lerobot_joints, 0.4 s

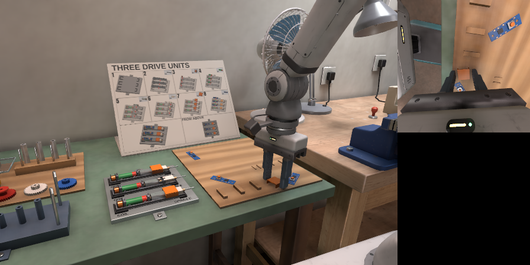R joints -11 6 142 0 31 -95, 362 59 862, 0 0 -100, 96 27 0, 39. Torso joints 417. Camera -95 420 1172, 89 -32 -33, -34 -94 0
{"j1.pos": -11.0, "j2.pos": 6.3, "j3.pos": 142.1, "j4.pos": 0.1, "j5.pos": 31.5, "j6.pos": -94.8, "grip.pos": 35, "t1.pos": 417.2}

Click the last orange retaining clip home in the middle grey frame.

{"j1.pos": -11.0, "j2.pos": 6.5, "j3.pos": 142.1, "j4.pos": 0.1, "j5.pos": 31.4, "j6.pos": -94.8, "grip.pos": 0, "t1.pos": 417.2}
